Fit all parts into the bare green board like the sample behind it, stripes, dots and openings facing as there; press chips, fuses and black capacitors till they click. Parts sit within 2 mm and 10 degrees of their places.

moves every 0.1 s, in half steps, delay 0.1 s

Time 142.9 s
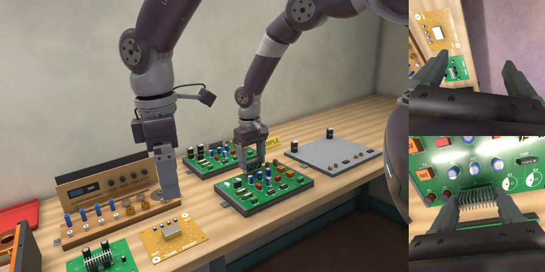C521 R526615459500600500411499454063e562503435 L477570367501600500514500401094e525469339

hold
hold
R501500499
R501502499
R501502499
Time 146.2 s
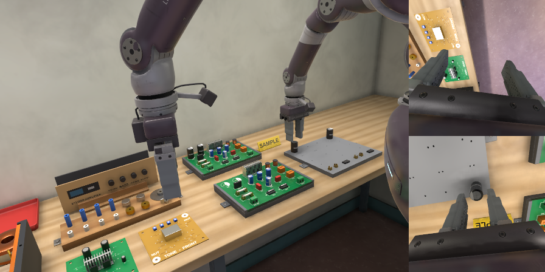C521 R571615497499600499411499454036e589503458 L477570367501600500514500401094e525469339

R501530499
hold
hold
hold
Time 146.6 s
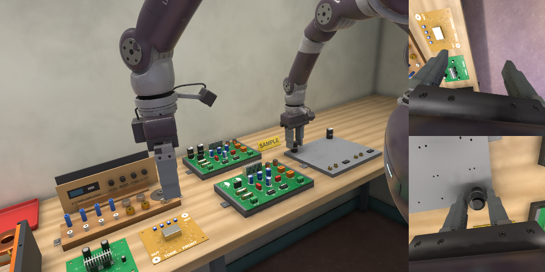C521 R571619497499600500411499454036e589506459 L477570367501600500514500401094e525469339

R500498497
R500498497500500500464
hold
hold
hold
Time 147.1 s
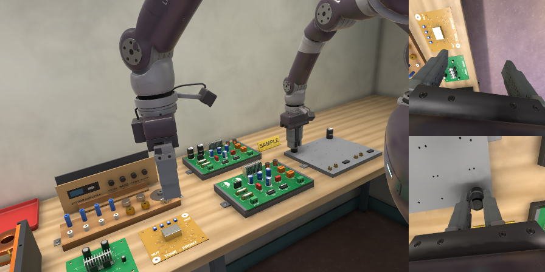C521 R571619497499600500411500454023e589506459 L477570367501600500514500401094e525469339

R500488497
R498470496
R487448488
R468428473
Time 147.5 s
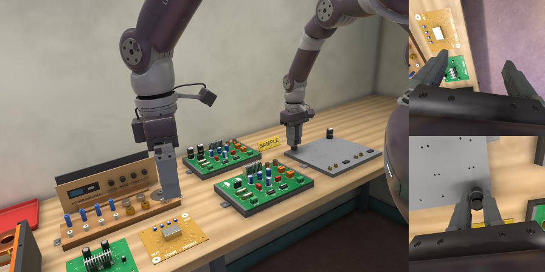C521 R570614497499600501411500454023e589502457 L477570367501600500514500401094e525469339

R446428456
R428446442
R415468433
R409484431
